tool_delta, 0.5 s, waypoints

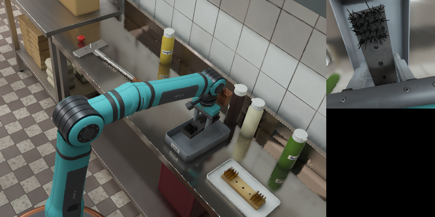R 267 1115 1074, 0 100 0, -69 -1 72, 51. Camera 1210, 7 70 71, 100 -10 0

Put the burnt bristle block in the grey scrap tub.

R500479500501500509490
